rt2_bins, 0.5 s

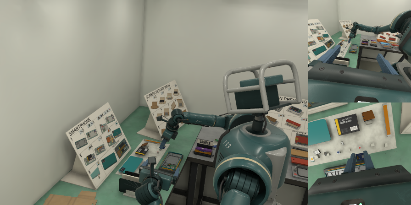R 489 -389 65, 34 -4 -94, 0 -100 4, 24. L 346 109 255, 5 -99 -10, -99 -4 -10, 110. Base. Camera 67 1150 936, 28 -89 -36, -94 -32 6

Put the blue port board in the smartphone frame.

0 76 128 118 120 128 128 207 128 128 128 128 128 128 0 128 128 128
